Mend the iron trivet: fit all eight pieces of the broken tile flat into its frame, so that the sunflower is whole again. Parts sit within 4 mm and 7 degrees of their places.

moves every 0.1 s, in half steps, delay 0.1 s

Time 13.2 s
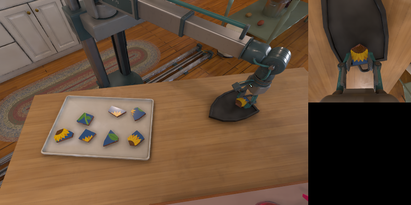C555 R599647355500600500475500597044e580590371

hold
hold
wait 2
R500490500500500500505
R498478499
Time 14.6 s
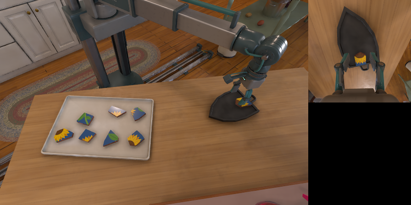C555 R580634351500600500483500599056e559578367

R328498460499518502500
R326500460499520502500
R326500460500520500500
R326500460500520500500
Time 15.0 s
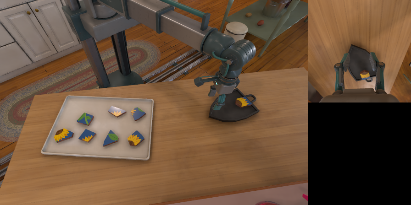C555 R556634345500600500492500600056e540578364

R328500460500518500500
R328500460499518502500
R328500460499520502500
R326500460499520502500
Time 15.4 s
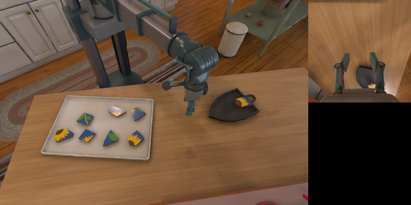C555 R528634338501600500503500600056e515578359

R326500460499520502500
R326500460500520500500
R328500460500520500500
R328500460500520500500
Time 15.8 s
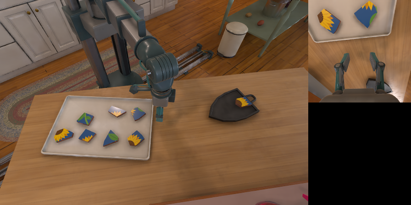C555 R501634332500600500514500599056e490578354

R328500460499518502500
R326502460499518502500
R326508460499518502500
R328514460499520502500
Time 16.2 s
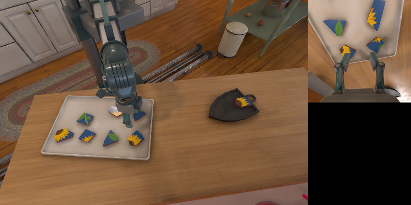C555 R470634325501600500525500597056e460579348

R332526461499520502500
R342536464499518502500
R364544468499516502500
R391548474500512500500
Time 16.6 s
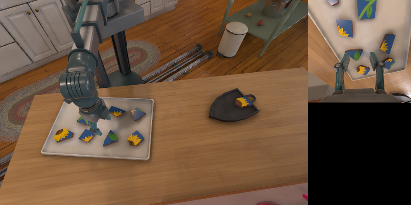C555 R446637319500600500535500594056e443581344

R426542481
R457530490500504500500
R478518496499502502500
hold
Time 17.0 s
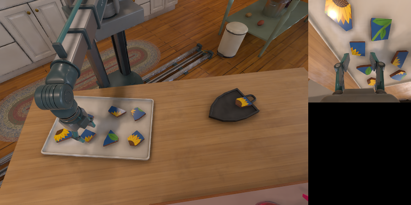C555 R431644316501600500540499592056e430588340

R498504499
hold
hold
R501508498
R501516498
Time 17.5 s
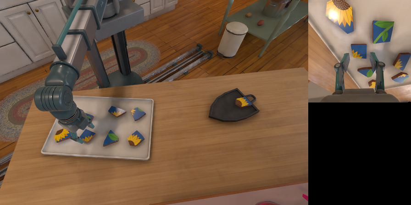C555 R431645315500600500540500592056e430588340

R501524498
R502524499
R502520501
R500514500
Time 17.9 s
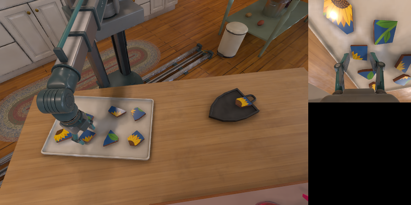C555 R431648315500600500540500592056e430591340

R500510500
hold
hold
R500500500
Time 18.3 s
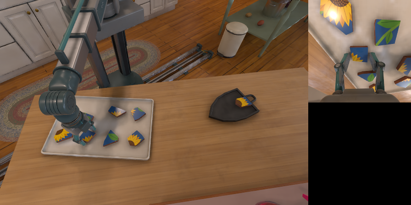C555 R431650315500600500540500592056e430592340

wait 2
R500500500500500500460
R500500500500500500460
R500500500500500500460
hold
R500500500500500500460
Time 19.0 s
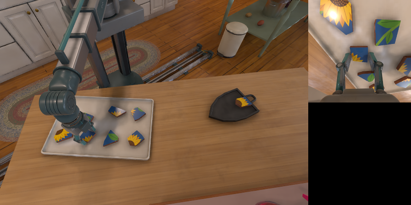C555 R431650315500600500540500592045e430592340

R500500500500500500490
R500500500500500500490
R500500500500500500490
R500494500
R500484500
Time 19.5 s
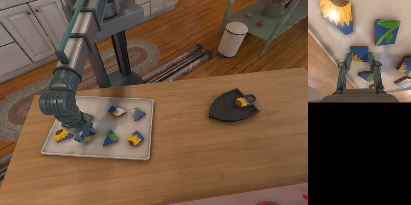C555 R431650315500600500540500592044e430592340

R500468500
R502450501
R513438504500502500500
R531434509500504500500
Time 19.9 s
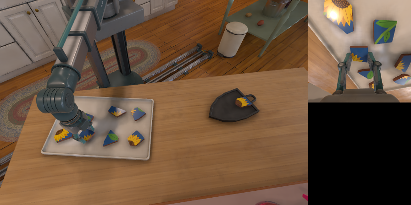C555 R431646315500600500540500592044e430589340

R557444518500508500500
R590462527500512500500
R618480537500516500500
R642492542500518500500
